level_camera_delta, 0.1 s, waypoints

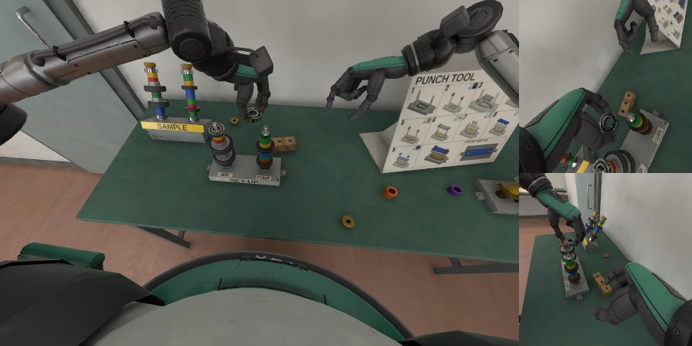R 200 284 358, -37 87 -33, -67 -1 74, 32, tips 15 14 125, 15 79 126, 6 43 74, -10 40 66, -21 39 59. L -18 281 347, 0 100 0, -58 0 -81, 34, tips 14 -21 124, 25 -69 125, 7 -70 125, -10 -43 56, -22 -42 51. Base. Head 8 55. Camera 526, -1 85 52, 100 1 0

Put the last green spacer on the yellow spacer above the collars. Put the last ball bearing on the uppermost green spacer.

R500500500500500500514t500489501i502513501m499506523r500500500l501500500 L500500501500500500486t502476494i497511497m499512496r500500500l501501501 B500501500 E500499
